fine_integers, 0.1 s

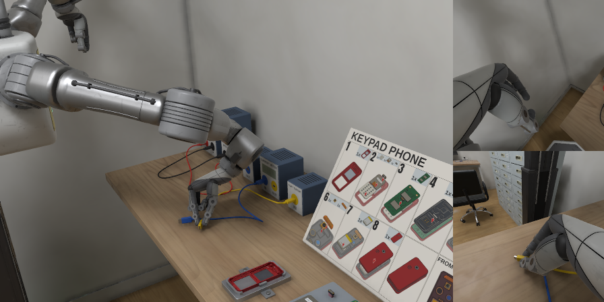R 411 -358 24, -36 -39 -85, -72 69 0, 0, tips 17 40 135, 17 58 136, 7 47 78, -11 44 69. L 288 128 432, 5 -7 -100, -35 -93 4, 10, tips 17 -32 122, 18 -69 123, 7 -47 80, -11 -43 71. Base. Camera 4 -1395 670, 40 83 -38, 88 -46 -8
41107,-35834,2399,10301,-24009,2970,0,1669,3971,13486,1746,5813,13628,688,4698,7831,-1090,4391,6937,28818,12786,43164,30353,-5531,976,1003,1660,-3202,12245,1812,-6912,12340,706,-4738,8015,-1097,-4348,7096,0,0,0

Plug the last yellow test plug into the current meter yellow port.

41065,-35821,4477,10308,-24005,2938,0,1818,5566,12940,2098,3965,12923,688,4697,7499,-1089,4374,6656,28764,12824,43180,30342,-5528,979,985,1665,-3150,12250,1809,-6894,12331,702,-4748,8035,-1099,-4347,7105,15,-4,1
